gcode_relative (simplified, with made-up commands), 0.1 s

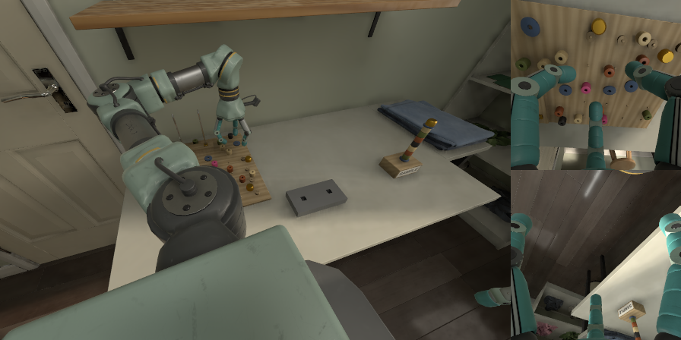R 451 -34 227, 0 0 -100, 0 100 0, 142, tips 0 -82 147, 71 41 147, -71 41 147. L 198 625 135, 0 -1 -100, 54 -84 1, 59, tips 0 45 147, 29 -17 147, -29 -17 147. Base. Head 67 46. Camera 54 77 550, 27 64 -72, 92 -38 0

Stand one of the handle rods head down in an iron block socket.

T2 G91 G1 X-11.5 Y18.4 Z-2.3 A0.0 B0.0 C0.0 S38.3
T2 M100 (thumb) 0.0 -4.1 0.0
